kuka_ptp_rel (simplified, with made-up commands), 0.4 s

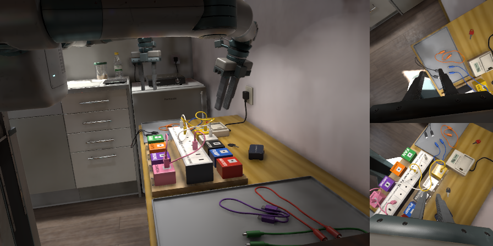R joints 90 6 -96 69 110 -78 -55, 628 93 183, -22 24 -94, 89 44 -10, 28. L joints 97 89 -96 127 -89 91 -73, 397 491 213, -1 0 -100, 94 -35 -1, 46. Torso joints 712. Base. Camera 334 -862 400, 16 95 -26, 98 -18 -6

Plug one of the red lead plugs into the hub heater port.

R: PTP_REL {A1 2.80, A2 4.28, A3 -7.44, A4 4.92, A5 -5.72, A6 -2.89, A7 4.25}
R: GRIP(31.3)
L: PTP_REL {A1 0.08, A2 0.03, A3 0.08, A4 0.00, A5 0.09, A6 0.11, A7 -0.03}
SET_torso({t1 -0.8})
